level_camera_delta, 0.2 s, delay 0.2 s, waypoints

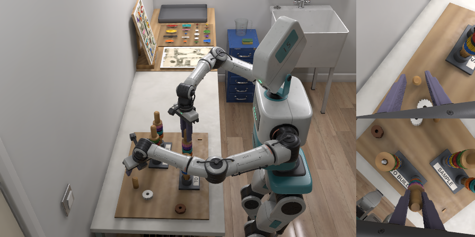R -2 1122 1279, 0 100 0, -58 1 81, 27. L -251 1211 1158, -29 88 37, 79 1 61, 47. Base. Camera 1335, -2 62 78, 100 4 0

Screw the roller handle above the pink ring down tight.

R500499501501599500473 L500500500500500500500 B500500500
